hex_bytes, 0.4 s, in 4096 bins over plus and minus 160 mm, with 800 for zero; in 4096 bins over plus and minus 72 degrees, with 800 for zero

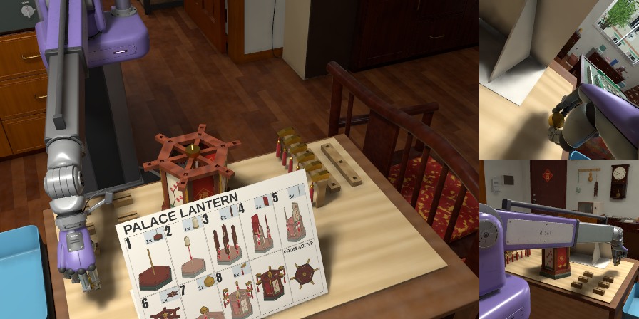R -338 931 706, -1 100 0, 28 0 -96, 23, tips 15 27 122, 24 65 123, 6 65 122, -8 28 67, -17 30 58. Base. Camera 1803, 0 64 77, 100 1 0

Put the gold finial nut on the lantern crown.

B575C64B67F68036B5E9B8008008008008008008008008008018077EC80180F7EB800800800
